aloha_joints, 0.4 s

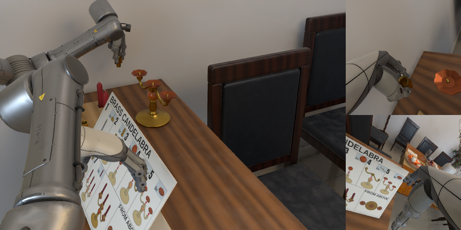R joints 68 57 -47 129 -122 98 -104, 512 -136 289, 1 0 -100, 100 0 1, 104, tips 9 -10 133, 25 112 135, 7 113 135, -11 113 131. L joints 33 42 9 75 4 -94 51, 640 679 188, -2 -1 -100, -40 -92 1, 24, tips 15 -29 134, 26 -69 136, 7 -70 135, -12 -46 60. Torso joints 768. Base. Camera 481 -720 806, 22 82 -53, 97 -25 2
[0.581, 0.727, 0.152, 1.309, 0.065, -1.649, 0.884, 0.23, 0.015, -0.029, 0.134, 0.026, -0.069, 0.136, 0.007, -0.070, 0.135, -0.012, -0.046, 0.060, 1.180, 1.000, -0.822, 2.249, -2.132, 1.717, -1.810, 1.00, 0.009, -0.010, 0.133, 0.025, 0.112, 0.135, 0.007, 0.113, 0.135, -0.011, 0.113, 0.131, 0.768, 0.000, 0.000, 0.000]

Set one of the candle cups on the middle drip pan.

[0.833, 0.627, 0.029, 1.046, -0.121, -1.758, 1.177, 0.09, 0.015, -0.041, 0.131, 0.025, -0.063, 0.133, 0.006, -0.063, 0.132, -0.012, -0.046, 0.061, 1.180, 1.000, -0.821, 2.250, -2.131, 1.718, -1.809, 1.00, 0.009, -0.010, 0.133, 0.025, 0.112, 0.135, 0.007, 0.113, 0.135, -0.011, 0.113, 0.131, 0.768, 0.000, 0.000, 0.000]
